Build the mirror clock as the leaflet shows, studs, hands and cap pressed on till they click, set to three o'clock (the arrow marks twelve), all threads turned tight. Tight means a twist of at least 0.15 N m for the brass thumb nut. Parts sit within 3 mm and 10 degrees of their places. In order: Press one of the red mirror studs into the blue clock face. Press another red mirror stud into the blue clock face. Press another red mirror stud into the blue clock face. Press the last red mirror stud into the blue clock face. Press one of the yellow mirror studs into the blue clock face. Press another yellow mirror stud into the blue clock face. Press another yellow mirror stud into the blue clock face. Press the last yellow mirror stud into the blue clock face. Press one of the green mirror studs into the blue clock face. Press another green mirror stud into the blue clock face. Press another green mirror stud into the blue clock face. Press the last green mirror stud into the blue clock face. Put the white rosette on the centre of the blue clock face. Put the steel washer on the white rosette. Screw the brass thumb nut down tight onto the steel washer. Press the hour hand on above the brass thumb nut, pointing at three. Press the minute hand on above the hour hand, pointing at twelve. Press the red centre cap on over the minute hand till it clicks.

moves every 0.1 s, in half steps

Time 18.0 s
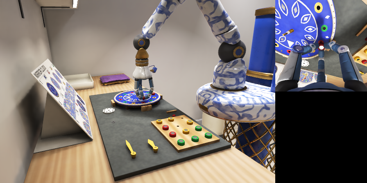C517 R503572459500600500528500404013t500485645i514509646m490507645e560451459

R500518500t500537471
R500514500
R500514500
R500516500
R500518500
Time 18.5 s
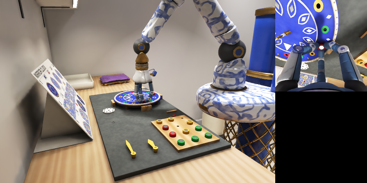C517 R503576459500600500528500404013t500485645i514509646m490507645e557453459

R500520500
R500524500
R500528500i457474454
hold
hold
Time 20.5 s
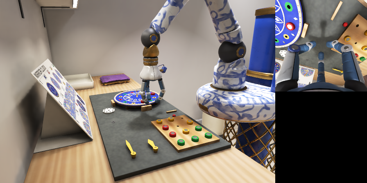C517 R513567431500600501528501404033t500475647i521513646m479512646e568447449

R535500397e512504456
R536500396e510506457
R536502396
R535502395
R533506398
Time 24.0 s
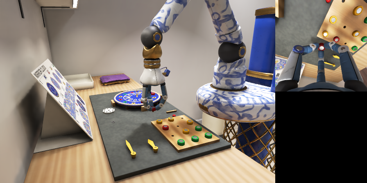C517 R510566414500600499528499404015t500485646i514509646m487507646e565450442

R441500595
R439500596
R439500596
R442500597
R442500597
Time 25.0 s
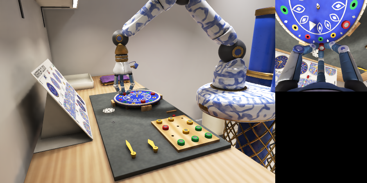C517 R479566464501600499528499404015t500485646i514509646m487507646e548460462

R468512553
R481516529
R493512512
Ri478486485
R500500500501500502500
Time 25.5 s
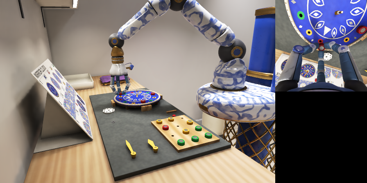C517 R474569472501600499528499404015t500485646i514509646m487507646e544465466

hold
R500500500t500522488i473483480m527485480
R499508503t500533476i462477462m538478462
R496516505t500537471i458475454m542476454
R498520504i458475454m542476454
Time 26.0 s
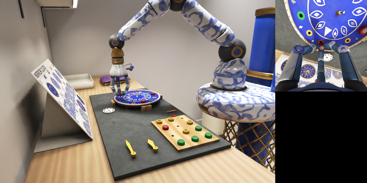C517 R474571473500600500528500404014t500486646i514509645m487507645e543465466

R499520503
R500518500i459474454
R500514500
R500514500
R500516500
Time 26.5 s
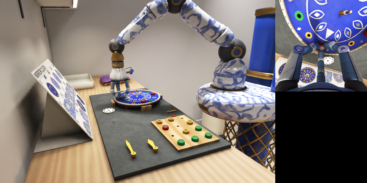C517 R474575473500600500528500404014t500487645i514509645m487507645e541467467

R500518500
R500518500e492508491
R500524500e492510491
R500528500t500536471i459475456e491512497
R501528497e493512500
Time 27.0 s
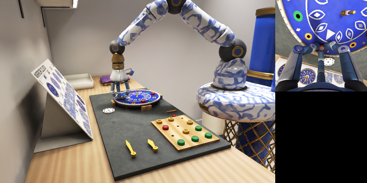C517 R474577473499600500528500404013t500487645i514509645m487507645e540468466

hold
hold
hold
R501514497t500529480i465479470m535480468
R501502497t500511495i486492493m514492492
R501500497t500499500i500500501m501500500
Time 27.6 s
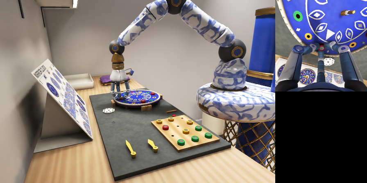C517 R474576473500600500528500404014t500486645i514509645m487507645e541468466

Ri501500500m500501500
R500500500t500499499i501501500m499501500
R500498500t500499499i501501499m499501499
R501484497t500496500i504502500m495503500
R506468491t500493500i506503500m494504500
R519458471t500493501i505502501
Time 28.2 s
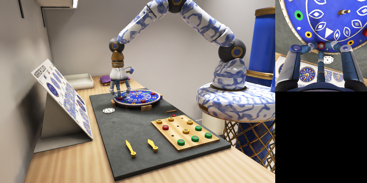C517 R474573472500600500528500404026t500480645i519512645m482510646e542466465

R535460448t500496501i502501501m497502501
R549472426
R557486413
R561494408
R561498408
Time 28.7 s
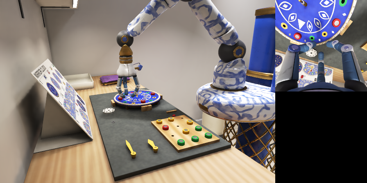C517 R487567453499600500528500404033t500476646i521513646m479512647e553456457

R561500408
R560500407
R560500407
R561500408
R561500408
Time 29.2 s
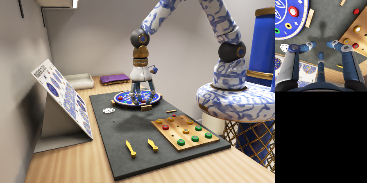C517 R503567429499600500528501404033t500476646i521513646m479512647e562451448

R561500408
R561502408499500498500
R560506409
R554516418e515504458
R545528434
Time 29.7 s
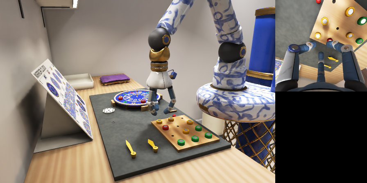C517 R519568405500600500528500404033t500476646i521513646m479512647e568450438

R528532459
R510530483
R502520496t500499500
hold
hold
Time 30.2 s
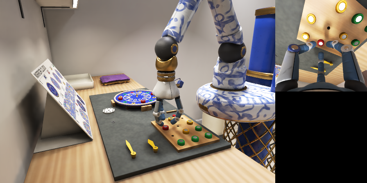C517 R522575400500600500528500404033t500475646i521513646m479512647e567453433

hold
hold
R498508501
R498518501
R500524500
R501524502t500502500i498498500m502499500
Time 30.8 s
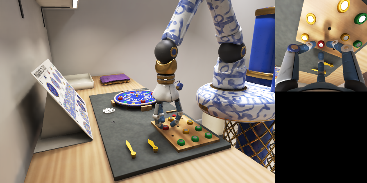C517 R522578400500600500528500404033t500475646i521513646m479512647e565454432

R501518502t500504500i496497500m504498500
R500510500m504498500
R500504500t500504500i496498500m504498500
R500502500t500504500i496498500m504498500
Rt500504500i496498500m504498500
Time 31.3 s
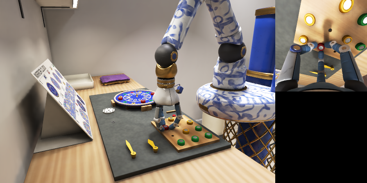C517 R522580400500600500528500404023t500481646i516509646m483510647e564455431

Rt500504500i496498500m504497500
Rt500504500i496498500m505497500
R500500500t500499500i500500499m505497500
R500488500i500500499m504498499
R499472503t500508496i490494495m510494494
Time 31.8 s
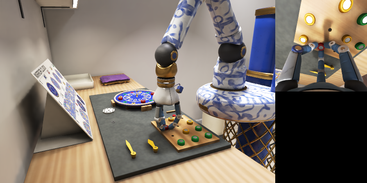C517 R522579400500600500528500404019t500481647i515509647m486508648e565455432

R497444509t500516493i481489490m516490489
R493424522t500517493
R483426550t500516492i482489489m516490489
R473440578t500518491i480487487m518488488
R466466597t500519490i479485485m521487486
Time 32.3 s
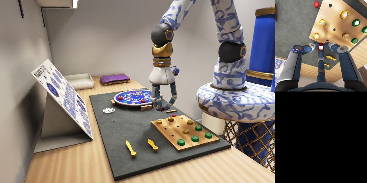C517 R519563410500600500528500404015t500483646i513508646m488508646e572447442

R465486605t500520489i478485484m522486485
R463498609
R461500610m521486485
R464500611
R463500609
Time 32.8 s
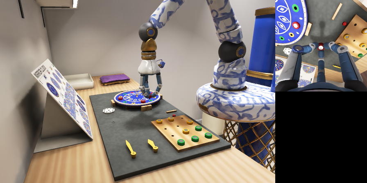C517 R509561438500600499528499404015t500484646i513508646m488507646e570446453

R463500609
R463500609i478484485
R463500609e476512526
R464500608503500501500e475514527
R464500608
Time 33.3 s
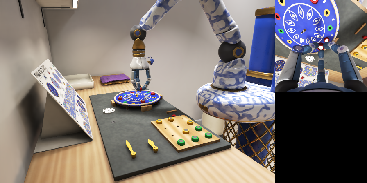C517 R500561467501600499528499404015t500483646i513508646m488507646e563449461

R463500609
R463502609
R465504605
R469514598i479483485
R472526581
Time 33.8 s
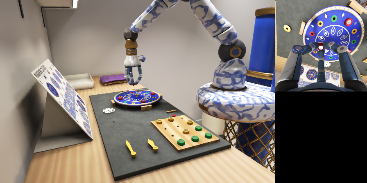C517 R490563495501600500528499404015t500483646i513508646m488507646e554456473

R481534551
R491532523
R499520506m520486486
hold
hold
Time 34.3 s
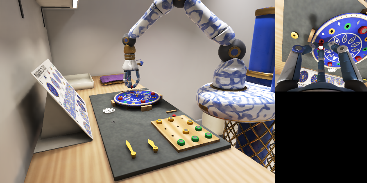C517 R488569502500600500528500404015t500483646i513507646m488507646e550460477

hold
R503508498t500530480i468478471m531480473
R505516497t500539469i459473454m540475456
R502520496t500540468i458473453m540474455
R499518498i458473452m540474455
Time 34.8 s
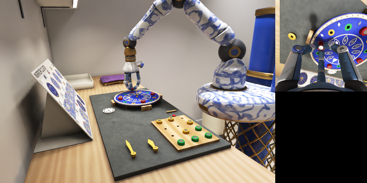C517 R488572502500600500528500404013t500484646i513507646m489507646e549461477

R500516500
R500514500
R500516500
R500516500
R500518500
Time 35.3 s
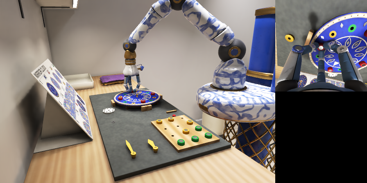C517 R488576502500600500528500404013t500484646i513507646m489507645e547463478

R502520499
R500524500
R500528500t500538470i457475453m541475453
R502528499
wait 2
R502514499t500521488i474484481m526484481
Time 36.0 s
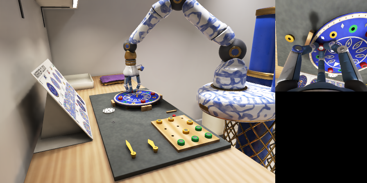C517 R488576502499600501528501404013t500485645i513508645m489508645e547463478

R502502499t500501500i499500500m501500500
R502500499t500499500i500500501m499500500
Rt500499500i500501500m499501500
Rt500499499i501500499m499501499
R500498500t500499499i502501499m499501499
R500482500t500494500i506503500m493504500
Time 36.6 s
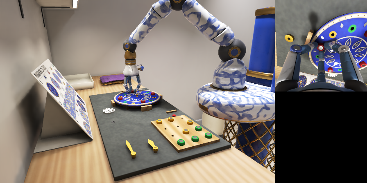C517 R488576502500600500528500404020t500481646i515509645m486510646e547463478

R502464496t500493501i507504501m493503501e514482486
R512448478t500495501i505503501
R520440455t500499501
R534450432
R545470412
